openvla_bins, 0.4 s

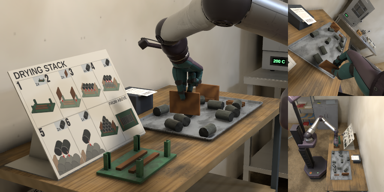R 123 -2 1470, 5 97 22, 50 -22 84, 3, tips 15 37 124, 24 54 126, 7 55 125, -10 43 55, -22 42 51. Base. Camera 502, -1 -97 -25

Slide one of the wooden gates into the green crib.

88 144 65 126 127 125 0 128 128 128 128 128 128 128 128 128 128 128 128 128 128 128 128 128 128
